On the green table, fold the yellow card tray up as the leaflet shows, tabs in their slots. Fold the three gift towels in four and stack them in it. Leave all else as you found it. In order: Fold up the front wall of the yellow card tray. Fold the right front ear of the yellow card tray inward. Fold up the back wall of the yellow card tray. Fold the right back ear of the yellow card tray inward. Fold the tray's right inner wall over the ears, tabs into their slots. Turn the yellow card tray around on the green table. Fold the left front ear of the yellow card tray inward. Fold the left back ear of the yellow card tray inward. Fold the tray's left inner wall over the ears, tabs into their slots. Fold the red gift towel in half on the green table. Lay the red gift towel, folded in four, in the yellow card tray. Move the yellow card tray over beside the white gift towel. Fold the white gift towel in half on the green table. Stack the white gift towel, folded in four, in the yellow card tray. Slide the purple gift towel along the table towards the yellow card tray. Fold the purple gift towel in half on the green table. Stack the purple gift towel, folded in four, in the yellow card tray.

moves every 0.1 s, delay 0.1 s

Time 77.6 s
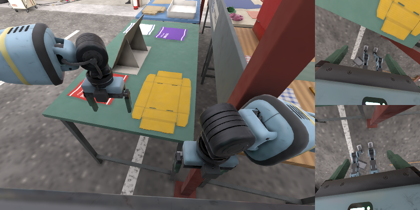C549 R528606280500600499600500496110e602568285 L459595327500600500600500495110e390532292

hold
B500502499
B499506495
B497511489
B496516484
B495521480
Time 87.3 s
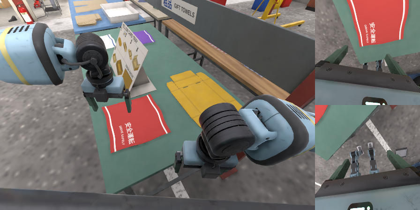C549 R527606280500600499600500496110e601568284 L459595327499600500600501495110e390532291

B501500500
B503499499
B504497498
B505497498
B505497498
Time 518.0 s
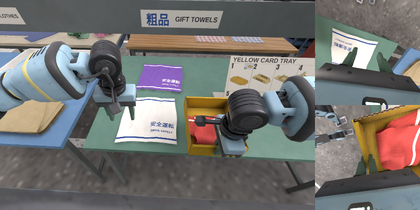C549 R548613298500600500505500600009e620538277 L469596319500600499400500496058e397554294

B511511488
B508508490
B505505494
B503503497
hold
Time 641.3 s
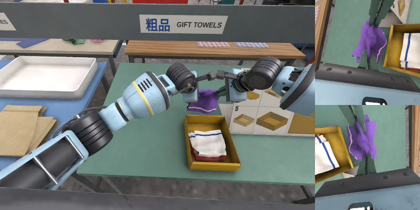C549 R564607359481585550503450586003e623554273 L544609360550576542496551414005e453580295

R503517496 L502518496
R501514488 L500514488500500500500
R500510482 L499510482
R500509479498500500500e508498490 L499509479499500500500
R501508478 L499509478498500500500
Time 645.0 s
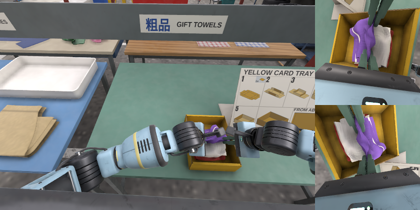C549 R567630315480589542504458591003e637559249 L547632317550579535497542409005e446603278

R500504493 L499504493499500500500
hold
L500501500
hold
R500500500500500500526 L500500500500500500525
hold
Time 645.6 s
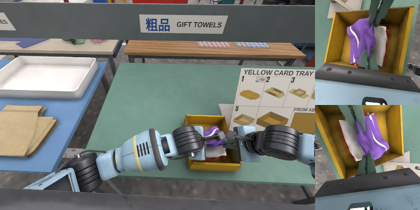C549 R567631312480589540504460591003e637560247 L547633314550580534497541409005e446605277

hold
hold
hold
hold
R500498500 L499499499
R502491495 L495492495
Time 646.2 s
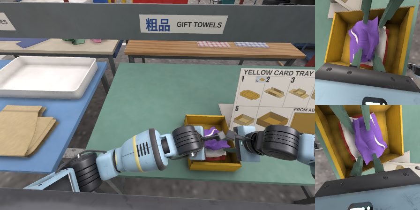C549 R567631312480589540504460591029e637560247 L547633314550580534497541409030e446605277

R504482490e506487491 L490484492
R505478490 L488480492
R505479492499500500506 L487481494499500501506
R504481496497500499500 L487482496497500502500
R504482498495500499505 L487481498496499504510
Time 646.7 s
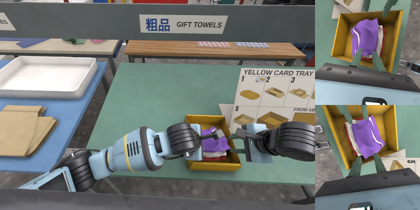C549 R569621308481590540504460592035e640554243 L541624311549580533497540408036e442604278

R504481499495500499500 L486481499496498504500
R505482499495501499505 L485482500496499504504
R505483500494500499500 L484482500496499504500e497489510
R505483500494500499504 L484481501496498504505e497488511
R505483501494500499500 L484482502495498504500
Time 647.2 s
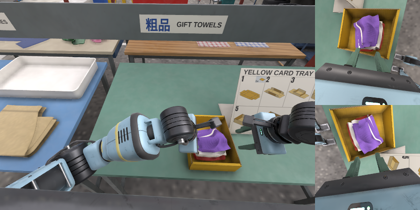C549 R571611308483594530504470595049e641551243 L533614310543586528496533406050e440600283

R505486500495500499500 L485484503495499504500
R503491500 L490490502
R502497500499500500500
hold
L501500500
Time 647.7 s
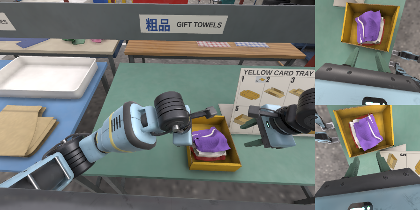C549 R573606308483595525503476597049e640548244 L528609311539589524496527404050e439597286

hold
hold
R511496497499501500509 L484495499499500502509
R523492494497501499517 L468490497497501504517
R528490493496500499500 L461488497496501504500
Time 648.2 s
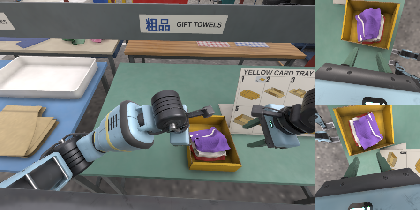C549 R577605307484596524504477597059e641548243 L523607311537590523496526404061e438596286

R528491493496500499509 L462489497496501504508
R528491493496500499500 L462488497496501505500
R527491493496500499508 L463488497497501505509
R527491493497500499500 L462489497497502504500e473490503
R528491493497501499509 L462489497496502504508e466481507
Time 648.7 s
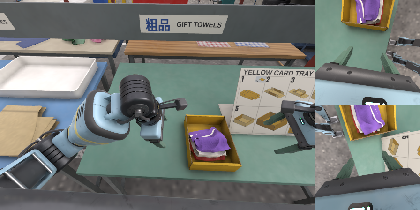C549 R592600303485598517504484599083e644544232 L502601309530594516492519402084e425594287

R527491493496501499500 L462488497496501504500e462473508
R527491494496500500508 L462488497496501504508e460470506
R528491493497500499500 L462488497496501504500e460468503
R526491493497500499500 L465490497496501504500e464469501
R515494496 L479493498498500503500e478480500
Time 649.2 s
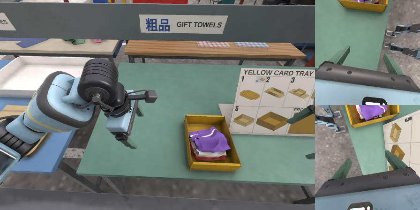C549 R607595300487599511504490599100e645542224 L481595307523597509488512401100e404581290

L493498499
R501500501
hold
hold
hold
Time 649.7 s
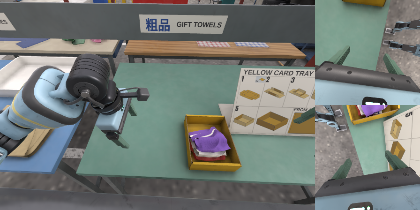C549 R610594299487599510504491600100e645542222 L478594307521597508488511401100e398575289

hold
hold
hold
hold
hold
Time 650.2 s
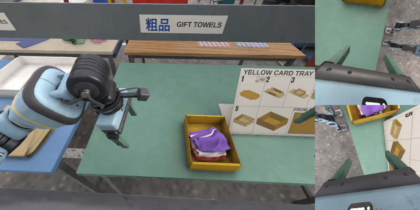C549 R610594299487599510504491599100e645542222 L478594307521597508488511401100e398575289

hold
hold
hold
hold
hold
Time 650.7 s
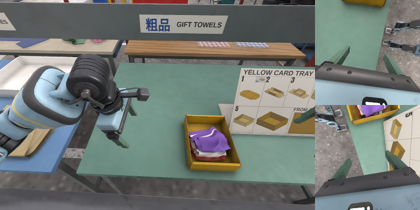C549 R610594299487599510504491599100e645542222 L478594307521597508488511401100e398575289

done
